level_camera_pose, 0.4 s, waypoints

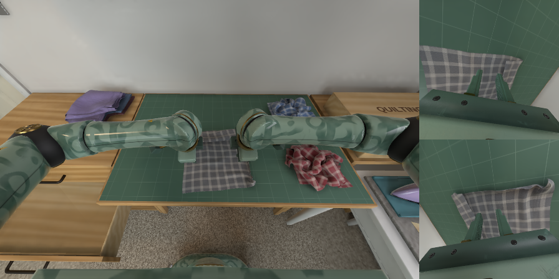R 106 456 317, -1 93 38, 4 38 -93, 30. L -66 457 311, -1 93 37, -4 -37 93, 30. Base. Head 0 52. Camera 1323, 0 78 62, 100 0 0
R526614329499593538504538407030 L483614328499593537496463593030 B500500500 E500500

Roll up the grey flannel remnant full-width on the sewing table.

R526615339499596527504527404030 L483616337499596527496473596030
